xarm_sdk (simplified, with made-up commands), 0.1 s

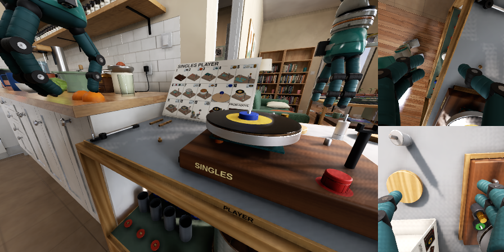R 529 -359 140, -1 1 -100, -87 49 1, 111, tips 0 -68 146, 12 60 147, -12 60 147. L 416 196 175, 0 0 -100, 96 -28 0, 50, tips 0 34 145, 12 -33 147, -12 -32 147. Base. Head 0 19. Camera 192 0 178, 95 0 -32, 0 -100 0
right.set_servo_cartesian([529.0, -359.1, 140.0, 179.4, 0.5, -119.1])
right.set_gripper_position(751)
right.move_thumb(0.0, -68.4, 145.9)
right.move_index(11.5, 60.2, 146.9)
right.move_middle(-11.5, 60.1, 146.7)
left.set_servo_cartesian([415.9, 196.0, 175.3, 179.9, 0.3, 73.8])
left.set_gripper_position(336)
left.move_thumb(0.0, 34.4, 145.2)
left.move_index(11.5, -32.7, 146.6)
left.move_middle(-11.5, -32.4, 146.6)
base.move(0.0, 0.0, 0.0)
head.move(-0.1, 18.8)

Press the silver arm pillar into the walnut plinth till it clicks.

right.set_servo_cartesian([546.0, -410.2, 136.0, 179.8, 0.7, -119.1])
right.set_gripper_position(621)
right.move_thumb(0.0, -58.4, 145.9)
right.move_index(11.5, 49.2, 146.9)
right.move_middle(-11.5, 48.1, 146.8)
left.set_servo_cartesian([415.7, 196.2, 175.9, 179.9, 0.2, 73.8])
left.set_gripper_position(340)
left.move_thumb(0.0, 34.7, 145.2)
left.move_index(11.5, -33.2, 146.3)
left.move_middle(-11.5, -32.2, 146.2)
